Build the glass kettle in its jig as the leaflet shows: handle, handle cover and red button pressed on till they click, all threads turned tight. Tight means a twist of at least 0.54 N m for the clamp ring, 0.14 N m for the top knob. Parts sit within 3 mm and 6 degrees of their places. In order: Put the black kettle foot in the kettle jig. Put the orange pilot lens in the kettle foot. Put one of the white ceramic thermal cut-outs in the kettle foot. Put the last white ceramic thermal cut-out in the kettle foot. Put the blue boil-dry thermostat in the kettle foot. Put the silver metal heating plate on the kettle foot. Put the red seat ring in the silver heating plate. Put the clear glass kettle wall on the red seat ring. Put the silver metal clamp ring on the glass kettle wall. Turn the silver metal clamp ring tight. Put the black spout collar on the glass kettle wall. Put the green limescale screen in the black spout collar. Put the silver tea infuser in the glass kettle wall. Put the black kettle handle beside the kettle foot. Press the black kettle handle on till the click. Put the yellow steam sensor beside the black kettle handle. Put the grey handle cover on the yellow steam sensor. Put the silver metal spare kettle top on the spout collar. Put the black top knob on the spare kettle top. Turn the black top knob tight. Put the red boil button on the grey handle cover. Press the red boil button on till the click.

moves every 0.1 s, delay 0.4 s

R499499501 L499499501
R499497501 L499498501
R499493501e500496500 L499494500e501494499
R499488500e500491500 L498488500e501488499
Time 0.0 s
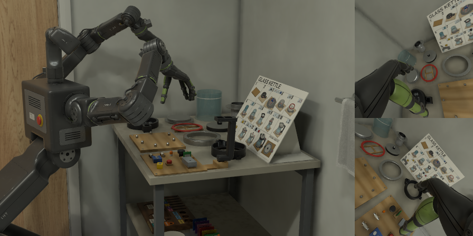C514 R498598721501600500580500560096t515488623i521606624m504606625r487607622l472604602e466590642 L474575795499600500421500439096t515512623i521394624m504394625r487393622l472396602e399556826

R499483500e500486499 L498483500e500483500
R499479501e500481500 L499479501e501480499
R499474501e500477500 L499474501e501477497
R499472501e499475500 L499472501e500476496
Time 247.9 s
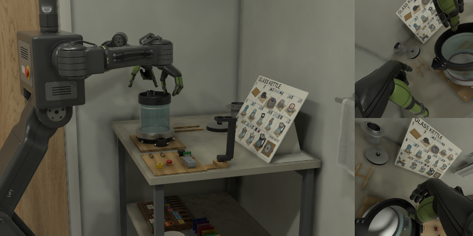C514 R493601772491599504599510493020t515529624i521564625m504565625r488564622l472567609e483553696 L461602814500600500401500486072t516512623i515395624m506456574r490460566l479461559e376597815

R500499498
Rt500496501i500506502m500496498r500500499
Rt500483502i499520503m501485486r501489493l501495498
Rt500469501i496533501m502478467r501479476l505480487
Rt501464498i495534497m502482460r502476457l507471468
Rt501473497m501493468r501486456l505479458
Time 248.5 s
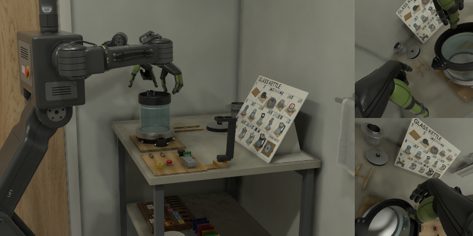C514 R493600772490599504599510493020t515529624i521564625m504564625r488564622l472567609e483552696 L461602814500600500401500486072t516512623i515395624m506456574r490460566l479461559e376597815

Ri498510497m501500483r500497473l501493467
Rm500500493r501500490
Rm500501496l501500495
R500499497500499500500t499505501i499495501m500501497r501501495l501500496
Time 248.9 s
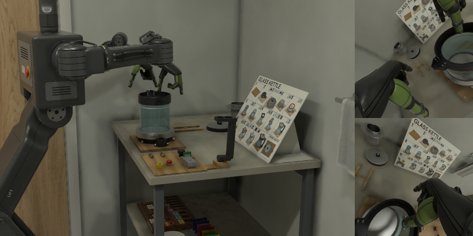C514 R493600772490599504599510493058t515497625i517600626m506542588r489540588l478541588e483552696 L461602814500600500401500486072t516512623i515395624m506456574r490460566l479461559e376597815

R502498491500493500500t500511501i500489501
R504496484500487499500t500514501i500488501
R506495480501483499500t500513500i500487500l500500499
R506495479501481499500t500512500i500487500
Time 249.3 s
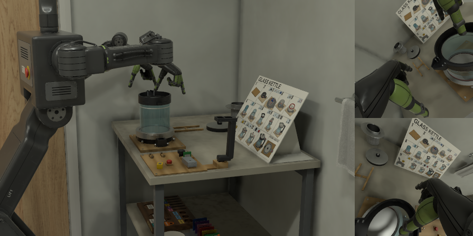C514 R493600772490599504599510494071t515488623i515605624m506543576r490539570l479539563e483552696 L461602814500600500401500486072t516512623i515395624m506456574r490460566l479461559e376597815

R506496478501481499500t500513500i500487500
R506498478501481499500t500514500i500487500e513499465
R506504478501481499500t500512500i500488500
R506509479501481499500t500510500i500488500
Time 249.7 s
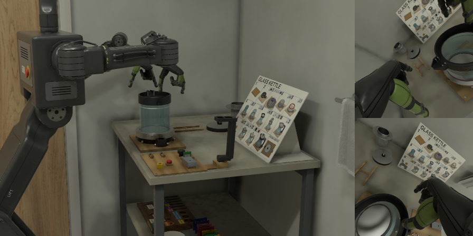C514 R495599766491600502599509513048t515504624i515590625m506543575r490540566l479539560e488552687 L461602814500600500401500486072t516512623i515395624m506456574r490460566l479461559e376597815

R506513479501481499500t500508500i500488500
R506516478501481500500t500509500i500490500
R506517478501481500500t500510500i500495500
R506518478501481499500t500502499i500497499
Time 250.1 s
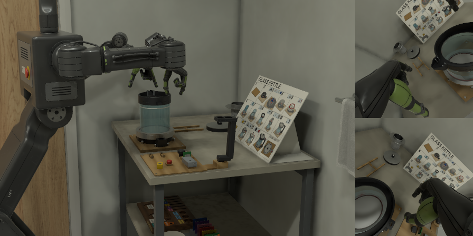C514 R498600757492600501591507541025t515518624i515574625m506543575r490540566l479539560e494552673 L461602814500600500401500486072t516512623i515395624m506456574r490460566l479461559e376597815

R506517478501481499500t501511497i502487496m500500498r500500498l500500498e501507467
R506517478501482499500t500503499i500496499m500500499r499500500l500500499 Le501500500
R507517479501482499500t501514496i502487496m500500498r500500498l500500498
R507516479501481499500t502521492i503483492m500500497r500500497l501500497
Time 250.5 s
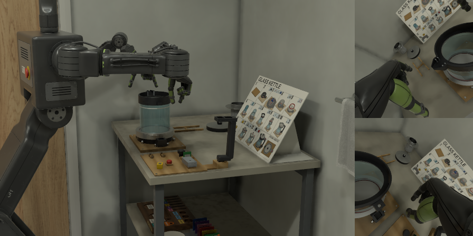C514 R501607748493600500576506565009t515529625i515563625m506543575r490540566l479539560e497557658 L461602814500600500401500486072t516512623i515395624m506456574r490460566l479461559e376597815

R506520478501481499500t500500501i500501501m500500501r500500501l500500501
R506517479502481499500t500498501i500503501m500500497r500501498l500501498
R506517479501481499500t499491503i498511503m500500502r500500502l500500502
R506517479501481499500m500500502r500500502l500500502
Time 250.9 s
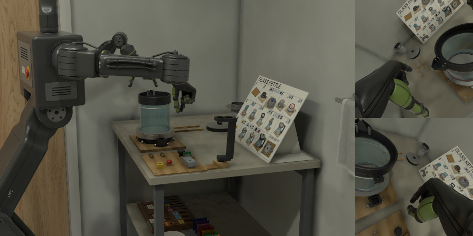C514 R504615740495600499555504583000t516538622i517553622m506543573r490540565l479539558e497559645 L461602814500600500401500486072t516512623i515395624m506456574r490460566l479461559e376597815

R506518479501481499500t499495502m500500502r500500502l500500502
R506518479501481499500m500500501r500500501l500500501
R506518479501480499500i500501501
R506517479501480499500
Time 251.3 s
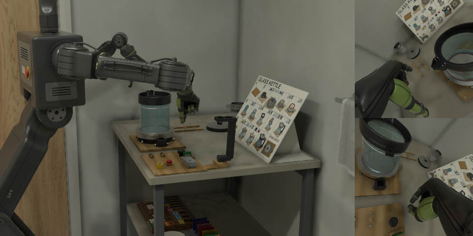C514 R507623731496600499530502595000t516535623i516557624m506543572r490541564l479539558e495563634 L461602814500600500401500486072t516512623i515395624m506456574r490460566l479461559e376597815

R507517479501481498500
R506517479501481498500
R505515482501483499500
R504512485501486499500
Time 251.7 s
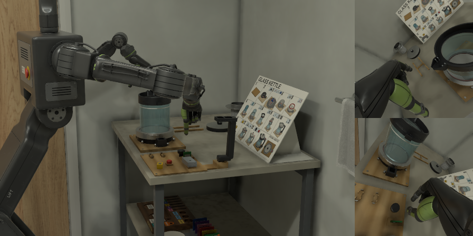C514 R510631722498600499502501600006t515532625i515562625m506544574r490540566l478539559e493567628 L461602814500600500401500486072t516512623i515395624m506456574r490460566l479461559e376597815

R501506491
R500501497
R499499500500499500500
R499499500
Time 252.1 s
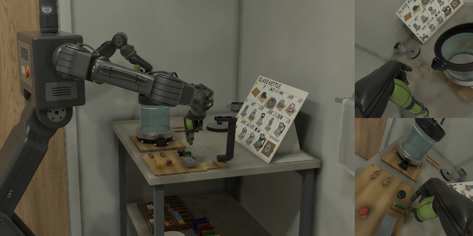C514 R512639714499600500476500597006t515532625i516562626m506543574r490540566l478539559e491572626 L461602814500600500401500486072t516512623i515395624m506456574r490460566l479461559e376597815

hold
hold
hold
hold
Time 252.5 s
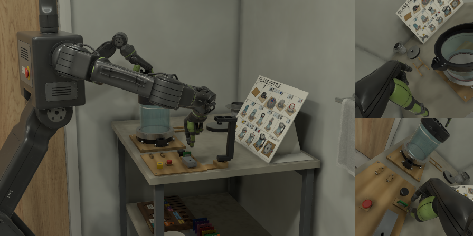C514 R513640712499600500471500596006t515532625i516562626m506543574r490540566l478539559e490574625 L461602814500600500401500486072t516512623i515395624m506456574r490460566l479461559e376597815

R500500500
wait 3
R496504500t500502500i500498500
R493509500
R492514501
R493515501500500499500
R496514500e500504504
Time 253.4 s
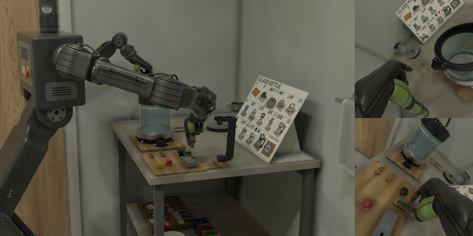C514 R513640713499600500471500596006t515532625i516562626m506543574r490540566l478539559e490574626 L461602814500600500401500486072t516512623i515395624m506456574r490460566l479461559e376597815

R498510499
R499506499
hold
hold
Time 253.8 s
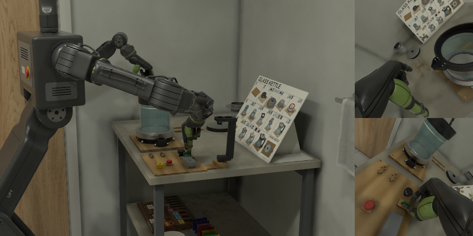C514 R510646713500600500471500596003t515534625i516560626m506543574r490540566l478539559e490577626 L461602814500600500401500486072t516512623i515395624m506456574r490460566l479461559e376597815

Rt500505500i501494500
hold
Rt500505500i501494500
Rt500505500i500494500
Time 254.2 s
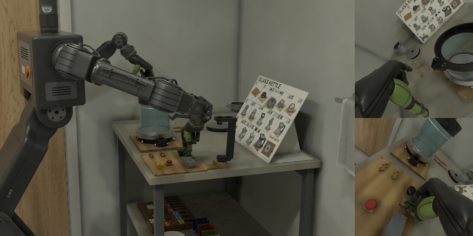C514 R510649713500600500471500596003t515534625i516560626m506543574r490540566l478539559e490577627 L461602814500600500401500486072t516512623i515395624m506456574r490460566l479461559e376597815

Rt500502499i500498499
Rt501508497i501492497m500500499r500500499l501500499
Rt502514494i503486494m500500497r500500497l501500497
Rt502520492i503485492
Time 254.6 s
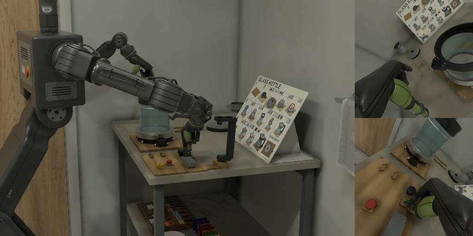C514 R510649713500600500471500596000t515538625i517555626m506543574r490540566l478539559e490577627 L461602814500600500401500486072t516512623i515395624m506456574r490460566l479461559e376597815

Ri503486493m500500497r500500497
Ri502486493m500500497r500500497l500500498
Rt501516494i501484493m500500497l501500498
Ri499483492m500500497r500500497l501501498
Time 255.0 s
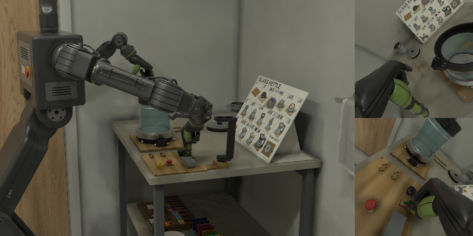C514 R510649713500600500471500596000t515538625i517551626m506544572r490540564l479539558e490577627 L461602814500600500401500486072t516512623i515395624m506456574r490460566l479461559e376597815

Rm500500497r500500497l500501498
R499497500
R499490500m500500497r500501497l500500498
R499482501
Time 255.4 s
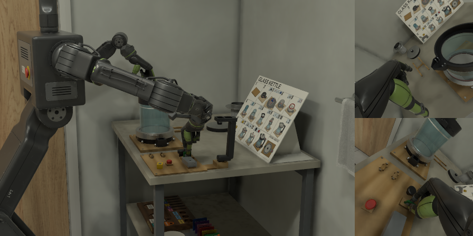C514 R510649713500600500471500596000t515540624i516554626m506544569r490540561l479539555e490577627 L461602814500600500401500486072t516512623i515395624m506456574r490460566l479461559e376597815

R497476505m500500497l500501498
R494472511
R489467519t503515494m500501498r499501499
R486462527e509483516
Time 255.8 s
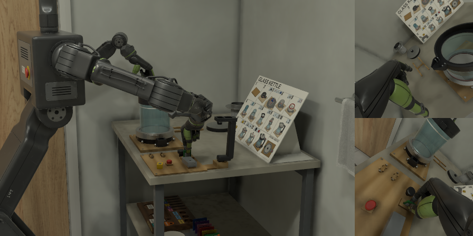C514 R510647713500600500471500596000t515540624i516554625m506544565r491541558l479540553e490577626 L461602814500600500401500486072t516512623i515395624m506456574r490460566l479461559e376597815

R484458532e510481521
R483458533e510480526
R483458533500501501500e508482525
R483458533e507481527
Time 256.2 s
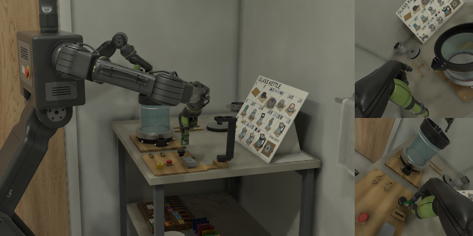C514 R507634719500600500472500596000t515540624i517553625m506544563r490542556l478541551e491572627 L461602814500600500401500486072t516512623i515395624m506456574r490460566l479461559e376597815

R483457533e506481531
R483458532
R483458533
R483461533
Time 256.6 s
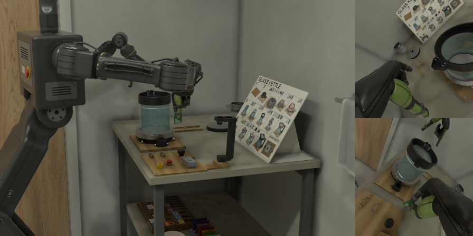C514 R500616734500600500472500596000t515540624i517553625m506545563r490542556l478541551e495564637 L461602814500600500401500486072t516512623i515395624m506456574r490460566l479461559e376597815

R482470535
R481481537e496486538
R479491542
R477498546501501500500
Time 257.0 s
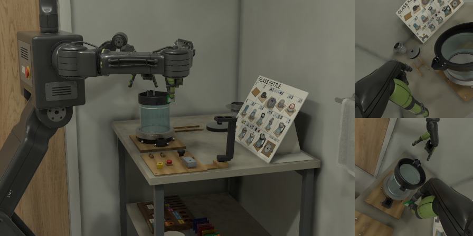C514 R493599749499600500472500596000t515540624i517553625m506545563r490542556l478541551e497556650 L461602814500600500401500486072t516512623i515395624m506456574r490460566l479461559e376597815

R475503548
R476506547501501500500
R478508544e481501546
R481508537
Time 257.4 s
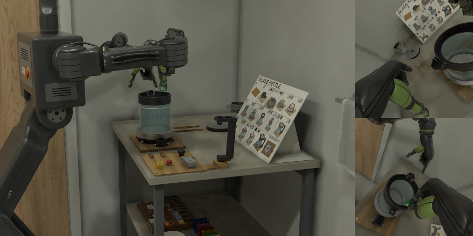C514 R485592766499600500473500596000t515540624i517553625m506545563r490542556l478541551e495550666 L461602814500600500401500486072t516512623i515395624m506456574r490460566l479461559e376597815

R487507525
R492507513
R497503504
hold
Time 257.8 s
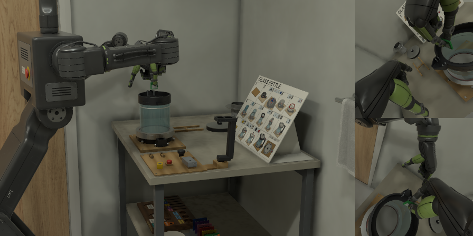C514 R475595787499600500474499596000t515540624i517553625m506545563r490542556l478541551e488550687 L461602814500600500401500486072t516512623i515395624m506456574r490460566l479461559e376597815

hold
hold
hold
hold
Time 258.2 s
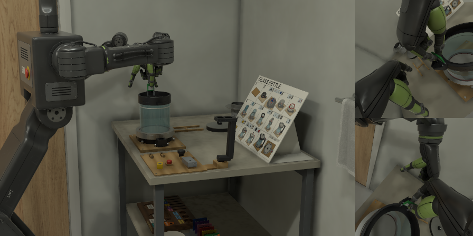C514 R472597793499600501474499596000t515540624i517553625m506545563r490542556l478541551e484552694 L461602814500600500401500486072t516512623i515395624m506456574r490460566l479461559e376597815

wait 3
R499500498502505499500
R498501498504510498500
R498504498
R498506498501503500500
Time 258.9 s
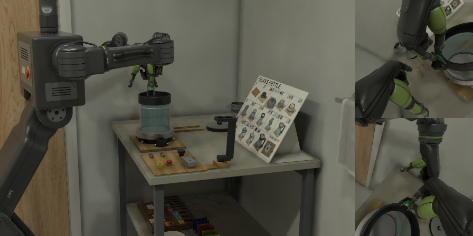C514 R472597793499600501474499596000t515540624i517553625m506545563r490542556l478541551e484552694 L461602814500600500401500486072t516512623i515395624m506456574r490460566l479461559e376597815

hold
hold
hold
hold
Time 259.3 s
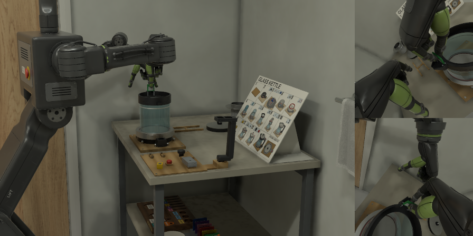C514 R472598793501600505482496598000t515540624i517553625m506545563r490542556l478541551e485551692 L461602814500600500401500486072t516512623i515395624m506456574r490460566l479461559e376597815

R500502498501499500500
R500504498t504515494r500501500l500501500
R500505497501500499500
R500505497501500499500t503512496i502487495
Rt501504499i501496499l500499500
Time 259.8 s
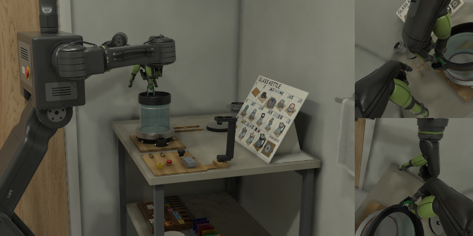C514 R472600793501600505483496598000t515540624i517553625m506545563r490542556l478541551e485551692 L461602814500600500401500486072t516512623i515395624m506456574r490460566l479461559e376597815

R500500498501500500500t500499500i500501500r500499500
Rt500497500i500503500
Rt500495500i500504500
hold
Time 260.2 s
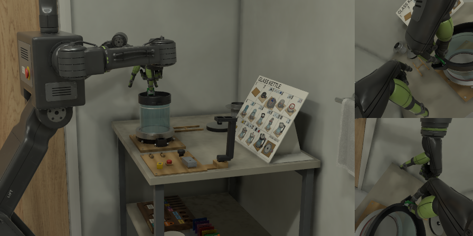C514 R472602792502600506482494598000t515540624i517553625m506545563r490543556l478542551e486553691 L461602814500600500401500486072t516512623i515395624m506456574r490460566l479461559e376597815

Rt500498500i499503500m500500502r500500501l501500501
Rt500499500i499502500r500498503l501499504
R499497499t500499500i499502500m500499507r500499506l501499503
R499491498m500499504r500499504l501498506
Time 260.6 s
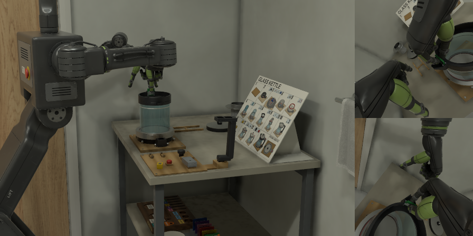C514 R472603792502600507482494598000t515537624i516556626m506545563r490542556l478541551e486553691 L461602814500600500401500486072t516512623i515395624m506456574r490460566l479461559e376597815

R501483496500501500500m500499507r500500503
R504480488500503500500m500500505r500500502l500499504e504486492
R508481479500505500500m500500505r500500502l500500502e508484483
R514488466499509500500r500500502e513487469
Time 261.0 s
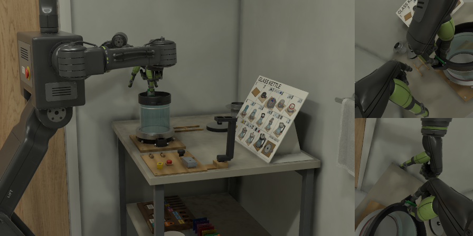C514 R472602792502600507482494598002t515535624i516560626m507544565r490540559l478540554e486553691 L461602814500600500401500486072t516512623i515395624m506456574r490460566l479461559e376597815

R518496456499512501500r500500502e515490461
R520499451499513501500m500500501r500500502e514491455
R520500450499513501500r500500502e511492454
R520500450499514500500
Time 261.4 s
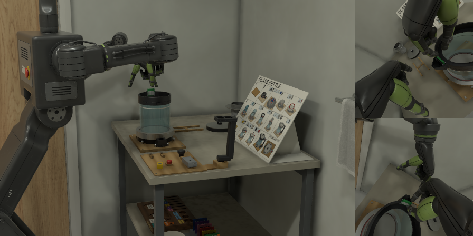C514 R474595788502600507486494599003t515534624i516560626m507543573r490540563l478539559e488548686 L461602814500600500401500486072t516512623i515395624m506456574r490460566l479461559e376597815

R520499450499514500500
R521499450498513501500
R521500449498513501500e499497455
R521500449499514501500e496497455
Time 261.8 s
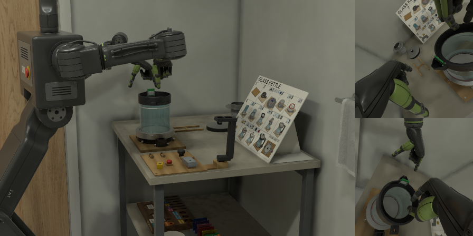C514 R482595769502600506505494600003t515534624i516560626m507543574r490540565l479539559e494543667 L461602814500600500401500486072t516512623i515395624m506456574r490460566l479461559e376597815

R521500449499514501500
R521499450499514500500
R521500450499514500500
R520500450499513501500
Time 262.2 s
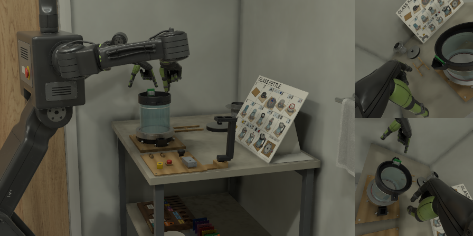C514 R492595747502600504525496597003t515534624i516560626m507543574r490540566l479539559e496542647 L461602814500600500401500486072t516512623i515395624m506456574r490460566l479461559e376597815

R520500450498513501500e484504460
R521499450498514501500e482502463
R521499451499514500500e480504465
R520500451499514500500e478507464
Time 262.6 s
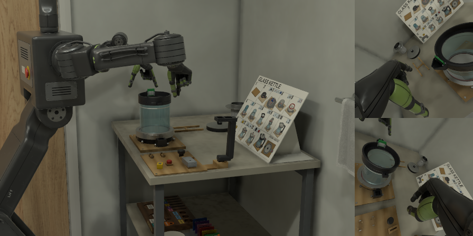C514 R501595726502600503545496589003t515534624i516560626m507543574r490540566l479539559e492543626 L461602814500600500401500486072t516512623i515395624m506456574r490460566l479461559e376597815

R519500452499513501500e478507469
R518498458499511501500
R514497466499509500500
R509493479499506500500
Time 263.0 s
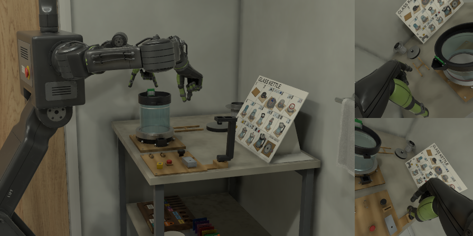C514 R510595704501600501562498578003t515534624i516560626m507543574r490540566l479539559e484545609 L461602814500600500401500486072t516512623i515395624m506456574r490460566l479461559e376597815

R503490490499503500500
R500492497
R499496500
hold
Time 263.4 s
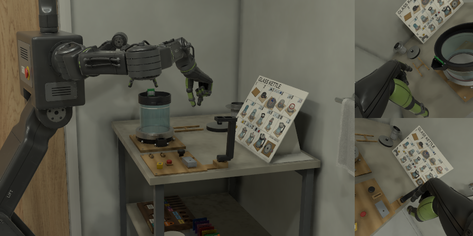C514 R518595686500600501575500566003t515534624i516560626m507543574r490540566l479539559e475548597 L461602814500600500401500486072t516512623i515395624m506456574r490460566l479461559e376597815

hold
hold
hold
R499499501
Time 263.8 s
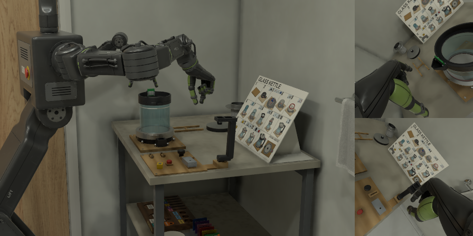C514 R519593684500600500577500564003t515534624i516560626m507543574r490540566l479539559e474548596 L461602814500600500401500486072t516512623i515395624m506456574r490460566l479461559e376597815

hold
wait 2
Lm500500501
Li502499500m499499512
Li505499500m498487534
